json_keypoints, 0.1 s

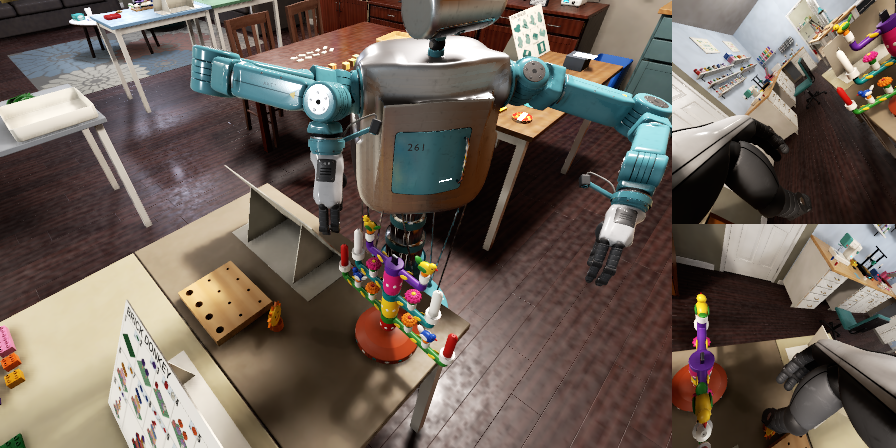R 400 -273 1144, -22 8 -97, 94 -26 -24, 37, tips 15 21 124, 21 73 126, 4 73 125. L 499 249 1032, 22 -16 -96, -79 56 -27, 59, tips 15 -10 124, 22 -84 125, 4 -84 125. Base. Camera 959 -301 1628, -74 4 -67, 8 100 -3
{"right": {"points": [427.0, -283.1, 1260.2, 373.6, -265.8, 1150.4, 427.1, -280.8, 1136.9], "thumb": [15.4, 20.7, 124.3], "index": [21.0, 72.8, 125.6], "middle": [4.5, 73.1, 125.4]}, "left": {"points": [472.9, 267.5, 1147.2, 468.0, 270.5, 1020.9, 530.2, 226.7, 1042.2], "thumb": [15.4, -9.6, 124.3], "index": [21.5, -83.6, 125.1], "middle": [3.7, -83.6, 125.1]}, "base": [0.0, 0.0, 0.000]}

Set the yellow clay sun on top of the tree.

{"right": {"points": [430.9, -310.1, 1239.5, 378.2, -309.2, 1128.0, 434.2, -309.2, 1116.2], "thumb": [15.5, 20.8, 124.3], "index": [21.0, 72.7, 125.6], "middle": [4.5, 73.4, 125.4]}, "left": {"points": [472.9, 267.5, 1147.1, 467.9, 270.6, 1020.9, 530.2, 226.7, 1042.1], "thumb": [15.5, -10.1, 124.3], "index": [21.5, -83.0, 125.1], "middle": [3.8, -83.7, 125.1]}, "base": [0.0, 0.1, 0.000]}
